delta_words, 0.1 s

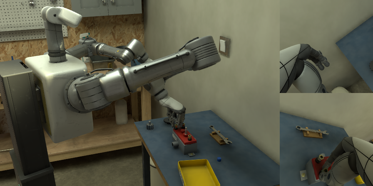R 145 608 1108, 1 100 0, 89 0 -45, 1, tips 17 38 134, 17 62 136, 7 48 68, -12 47 60. L 69 510 1416, 0 100 0, -96 0 -26, 67, tips 12 -9 134, 26 -92 136, 6 -93 136, -11 -44 71. Base. Camera 692, -1 37 93, 100 4 0

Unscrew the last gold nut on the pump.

R away 1 tipaway 0 open 1t500499500i500501500m500499500r500499500 L right 0 tipaway 0 close 1t500500500i500500500m500500500r500500500 B500500500
